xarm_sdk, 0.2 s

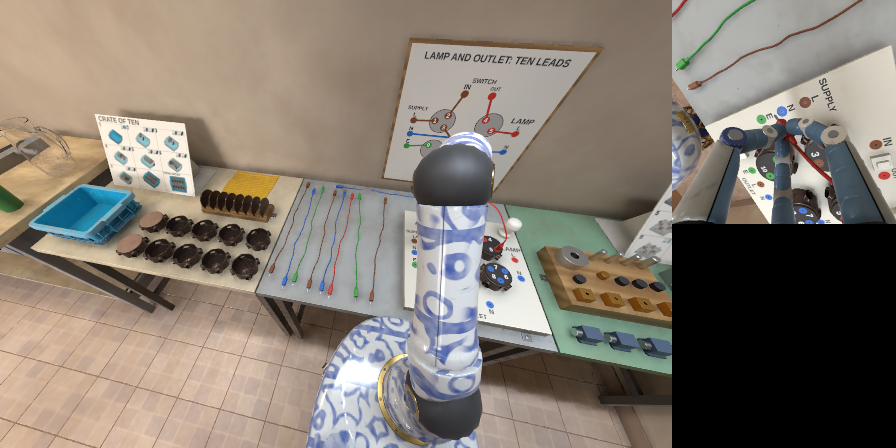R 500 -26 134, -10 17 -98, 57 -80 -20, 4, tips 0 -6 143, 11 5 145, -11 4 145. Base. Head 12 52. Camera 14 166 716, 61 12 -78, 20 -98 0
arm.set_servo_cartesian([499.7, -25.9, 133.9, -168.3, -0.9, 35.4])
arm.set_gripper_position(24)
arm.move_thumb(0.0, -5.9, 142.6)
arm.move_index(11.5, 4.6, 145.4)
arm.move_middle(-11.0, 4.0, 144.9)
base.move(0.0, 0.0, 0.0)
head.move(11.6, 51.6)

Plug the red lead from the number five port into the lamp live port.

arm.set_servo_cartesian([500.0, -84.7, 155.6, -177.3, -4.7, 42.4])
arm.set_gripper_position(87)
arm.move_thumb(0.0, 6.5, 134.6)
arm.move_index(-18.5, -8.4, 122.3)
arm.move_middle(19.0, -6.0, 122.9)
